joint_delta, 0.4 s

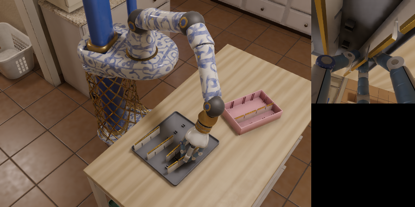R joints 20 62 -33 71 2 48 -8, 463 -454 39, -22 -39 -89, 87 -49 0, 5, tips 0 -14 147, 9 5 147, -6 4 147. Torso joints 573. Base. Camera 641 -1093 1085, -29 61 -74, 91 40 -2

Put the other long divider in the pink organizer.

R500500500500500500500502t500520490i478487485m517489486 B500500500
